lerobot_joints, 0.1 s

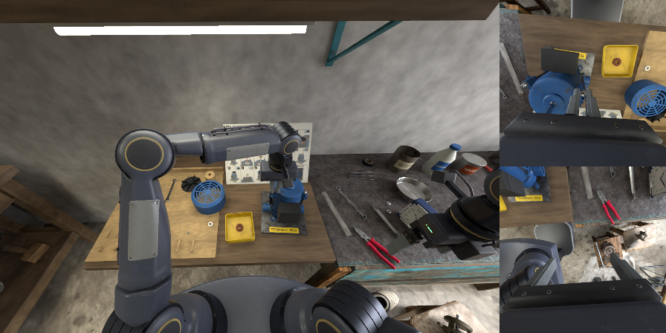R joints -28 -40 -23 114 -36 104 1, 173 -380 1172, 0 0 -100, 0 -100 0, 104. L joints -20 51 42 79 -43 82 -111, 413 -104 1074, 0 0 -100, 2 100 0, 10. Torso joints 561. Base. Camera 52 -4 1575, 69 -2 -73, -3 -100 0
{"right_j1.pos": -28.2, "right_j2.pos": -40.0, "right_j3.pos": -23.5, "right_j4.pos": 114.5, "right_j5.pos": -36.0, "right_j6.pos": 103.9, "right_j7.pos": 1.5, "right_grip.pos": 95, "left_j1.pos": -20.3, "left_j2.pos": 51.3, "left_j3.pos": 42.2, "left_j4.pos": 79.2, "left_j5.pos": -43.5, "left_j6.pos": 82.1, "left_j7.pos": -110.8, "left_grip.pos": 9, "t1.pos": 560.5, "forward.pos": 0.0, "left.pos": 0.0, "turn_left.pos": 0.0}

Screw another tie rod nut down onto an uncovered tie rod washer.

{"right_j1.pos": -28.2, "right_j2.pos": -40.0, "right_j3.pos": -23.5, "right_j4.pos": 114.5, "right_j5.pos": -36.0, "right_j6.pos": 103.9, "right_j7.pos": 1.5, "right_grip.pos": 95, "left_j1.pos": -18.1, "left_j2.pos": 53.1, "left_j3.pos": 46.6, "left_j4.pos": 79.2, "left_j5.pos": -46.8, "left_j6.pos": 83.9, "left_j7.pos": -125.8, "left_grip.pos": 0, "t1.pos": 560.9, "forward.pos": -0.1, "left.pos": -0.1, "turn_left.pos": 0.0}
